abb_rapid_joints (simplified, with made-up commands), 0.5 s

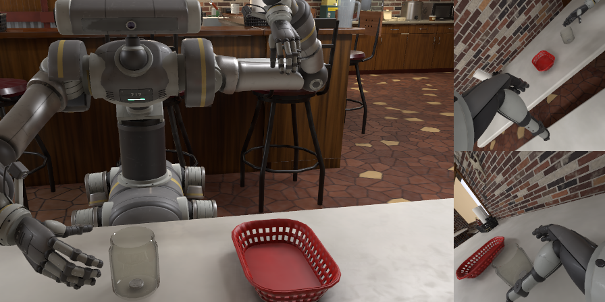R joints 111 24 -45 56 109 -52 12, 912 -58 831, -20 90 -39, 98 22 0, 81, tips 13 -22 97, 18 99 99, 3 101 99, -11 100 96, -23 95 81. L joints 25 82 88 135 106 -111 40, 480 356 1036, 0 0 -100, -100 0 0, 81, tips 13 10 103, 18 -89 104, 3 -89 105, -11 -90 102, -24 -88 86. Torso joints 30. Camera 1521 44 1191, -93 16 -33, 17 99 0
T_ROB_R: MoveAbsJ [110.6,24.3,-44.7,55.8,109.3,-52.3,12.0], v10, fine, tool0;
T_ROB_R: g_MoveTo 80.6;
T_ROB_R: Set_thumb [12.6,-21.9,97.4];
T_ROB_R: Set_index [17.5,99.1,98.5];
T_ROB_R: Set_middle [3.2,100.5,98.8];
T_ROB_R: Set_ring [-10.5,100.3,96.3];
T_ROB_R: Set_little [-23.3,94.6,80.8];
T_ROB_L: MoveAbsJ [25.3,81.5,87.5,135.2,106.2,-111.0,39.8], v10, fine, tool0;
T_ROB_L: g_MoveTo 80.6;
T_ROB_L: Set_thumb [12.6,10.3,103.3];
T_ROB_L: Set_index [17.7,-89.0,104.3];
T_ROB_L: Set_middle [3.4,-89.5,105.3];
T_ROB_L: Set_ring [-10.6,-90.1,102.1];
T_ROB_L: Set_little [-23.6,-87.9,85.7];
Set_torso [30.3];

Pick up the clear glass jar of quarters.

T_ROB_R: MoveAbsJ [108.3,21.6,-48.2,58.2,108.0,-46.1,13.4], v150, fine, tool0;
T_ROB_R: Set_thumb [12.6,-15.7,100.5];
T_ROB_R: Set_index [17.5,93.7,101.4];
T_ROB_R: Set_middle [3.2,94.1,102.7];
T_ROB_R: Set_ring [-10.5,94.9,99.8];
T_ROB_R: Set_little [-23.5,92.7,82.0];
